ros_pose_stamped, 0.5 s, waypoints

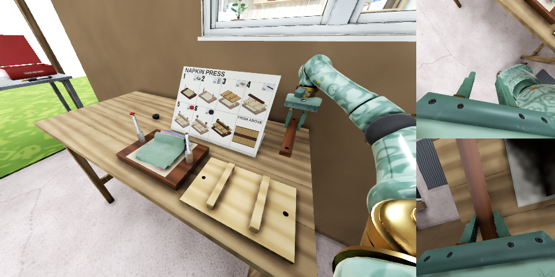R 447 -617 77, -8 19 -98, 92 39 0, 33. L 449 190 210, 17 0 -99, -63 -77 -11, 45. Base. Head -34 36. Camera 236 -50 367, 67 -46 -58, -57 -82 0
right_pose: {position: {x: 0.4471, y: -0.6172, z: 0.0770}, orientation: {x: -0.547, y: -0.831, z: -0.056, w: 0.086}}
right_gripper: {position: 0.0332}
left_pose: {position: {x: 0.4488, y: 0.1903, z: 0.2099}, orientation: {x: -0.937, y: 0.338, z: -0.079, w: 0.029}}
left_gripper: {position: 0.0453}
base: {forward: 0.0000, left: 0.0000, turn_left: 0.000}
head: {pan: -0.602, tilt: 0.621}

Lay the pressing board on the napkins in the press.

right_pose: {position: {x: 0.4471, y: -0.6170, z: 0.0772}, orientation: {x: -0.547, y: -0.830, z: -0.056, w: 0.086}}
right_gripper: {position: 0.0005}
left_pose: {position: {x: 0.4488, y: 0.1904, z: 0.2099}, orientation: {x: -0.937, y: 0.338, z: -0.079, w: 0.029}}
base: {forward: 0.0176, left: 0.0334, turn_left: -0.092}
head: {pan: -0.601, tilt: 0.621}
